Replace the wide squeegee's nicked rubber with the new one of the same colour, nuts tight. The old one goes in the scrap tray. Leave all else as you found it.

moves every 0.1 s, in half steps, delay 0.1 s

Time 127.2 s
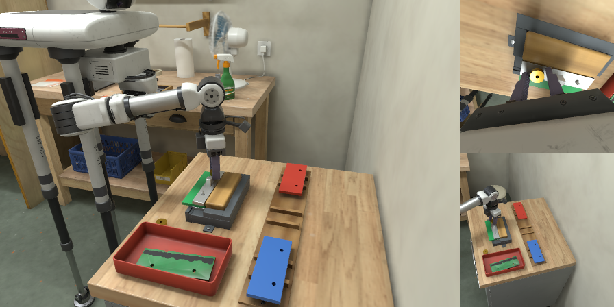C528 R487617442500600500528500404034e398574444

R498500501500378500500e499508498
R500500500500378500500e498496501
R500500500500380500500e501492502
R500500500499380498500
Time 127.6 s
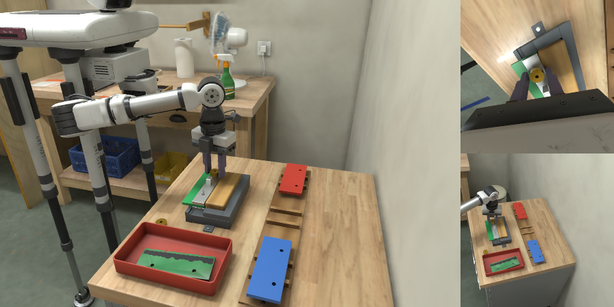C528 R487617442499600500590500457034e398573444

R502500499499378498500e498500501
R500500500500378500500e501492502
R500500500500378500500
R500500500500378500500
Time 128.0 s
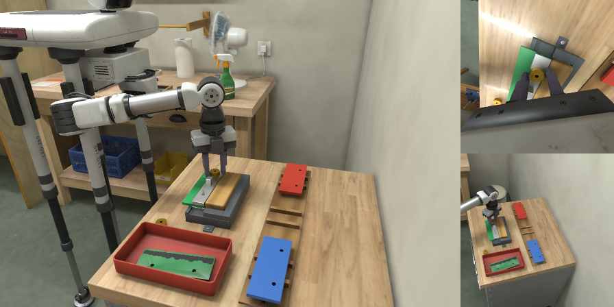C528 R487616442500600499592500538034e398572445

R500500500500386500487
R500500500500426500500
R500500500500480500500
R500500500500546500500
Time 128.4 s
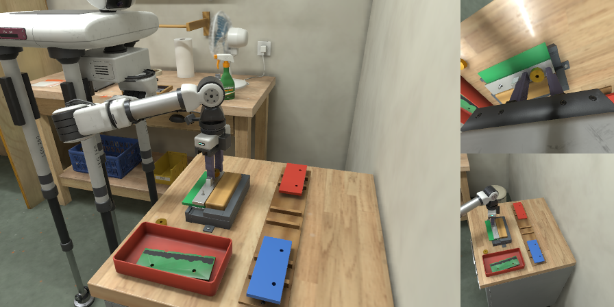C528 R487617442500600500543500590034e399577444

R500500500500594500500
R500500500500618500500
R501500502501624502495
R501500502501624502500
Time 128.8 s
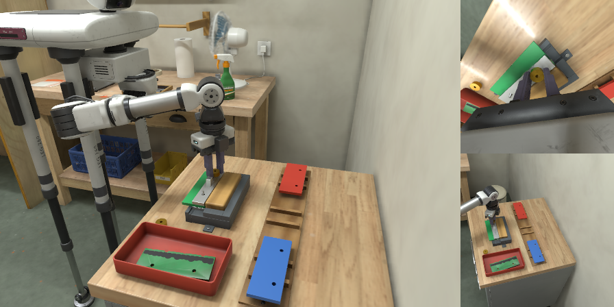C528 R487617442500600499582500558026e398574444

R501500502500624500500e494460511
R500500500500624500500
R501500502500624500500
R503502501500624500500
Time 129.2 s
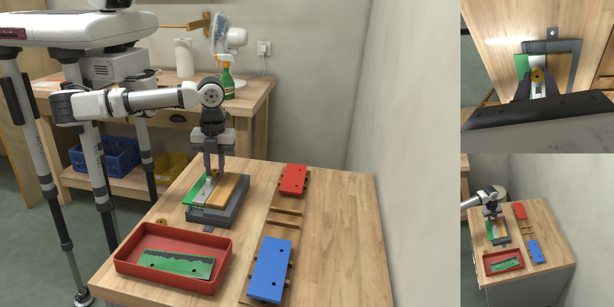C528 R487617442500600500597500476025e397567446

R503502501500624500500e500470511
R502502499500624500500e501494502
R502502499500624500500
R502502499502624499500e501508497
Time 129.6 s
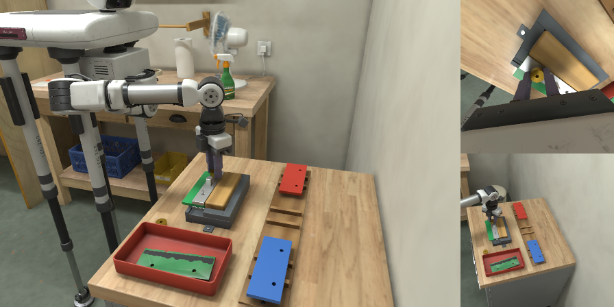C528 R486617442499600500545500411025e397561448

R502502499500624500500e502502499
R502502499500624500500e502514495
R502502499500624500500e502502499
R504502498500624500500e502490504
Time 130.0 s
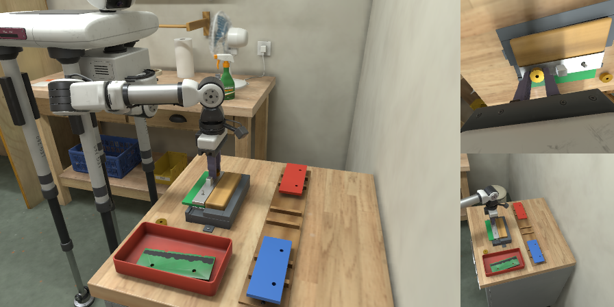C528 R486617442500600500462500407025e397562448

R504502498500624500500e500500500
R502502499500624500500
R502502499500624500500e500512496
R502502499500624500500
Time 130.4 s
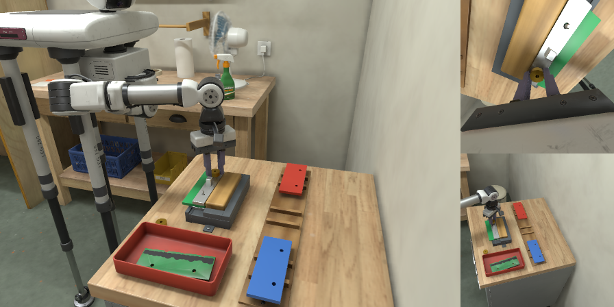C528 R487617442500600500405500468025e397561448

R502502499502624499500e501508497
R502502499500626500500e500502500
R502502499503626501500
R502502499501624502500
